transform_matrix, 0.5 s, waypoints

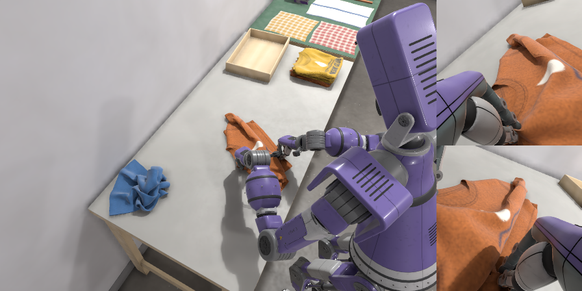R 426 -47 19, 2 13 -99, 100 -10 1, 0, tips 16 41 125, 22 53 127, 5 52 124, -13 47 122. L 474 110 36, 0 -13 -99, -99 12 -2, 0, tips 13 -40 125, 22 -51 126, 4 -52 125, -13 -47 122. Base. Camera -52 651 1091, 50 -37 -78, -60 -80 0
right matrix: 0.094 0.995 0.022 0.426 0.987 -0.096 0.127 -0.047 0.128 0.010 -0.992 0.019; gripper: 0.000; thumb: 0.016 0.041 0.125; index: 0.022 0.053 0.127; middle: 0.005 0.052 0.124; ring: -0.013 0.047 0.122
left matrix: -0.125 -0.992 0.004 0.474 -0.984 0.124 -0.126 0.110 0.125 -0.020 -0.992 0.036; gripper: 0.000; thumb: 0.013 -0.040 0.125; index: 0.022 -0.051 0.126; middle: 0.004 -0.052 0.125; ring: -0.013 -0.047 0.122
base: 0.000 0.000 0.000

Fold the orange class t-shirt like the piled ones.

right matrix: 0.075 0.996 0.054 0.434 0.992 -0.080 0.100 -0.057 0.104 0.046 -0.993 0.041; thumb: 0.022 0.087 0.096; index: 0.018 0.024 0.111; middle: 0.005 0.041 0.119
left matrix: -0.104 -0.993 0.061 0.478 -0.990 0.097 -0.104 0.128 0.097 -0.071 -0.993 0.087; thumb: 0.022 -0.086 0.097; index: 0.017 -0.022 0.110; middle: 0.005 -0.038 0.118
